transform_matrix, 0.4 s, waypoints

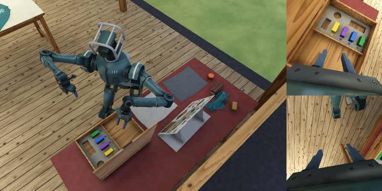R 349 -223 190, 0 1 -100, 0 100 1, 76. L 461 243 176, 48 -14 -86, -26 -97 1, 46. Base. Camera 999 657 1485, -52 -22 -82, -35 94 -3
right matrix: -1.000 -0.005 0.001 0.349 -0.005 1.000 0.014 -0.223 -0.001 0.014 -1.000 0.190; gripper: 0.076
left matrix: 0.835 -0.260 0.485 0.461 -0.220 -0.965 -0.140 0.243 0.505 0.010 -0.863 0.176; gripper: 0.046
base: 0.000 0.000 0.000

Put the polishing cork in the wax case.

right matrix: -1.000 -0.005 0.003 0.347 -0.005 1.000 0.013 -0.222 -0.003 0.013 -1.000 0.191
left matrix: 0.834 -0.260 0.487 0.460 -0.220 -0.965 -0.141 0.244 0.506 0.010 -0.862 0.177
base: -0.062 0.035 0.000
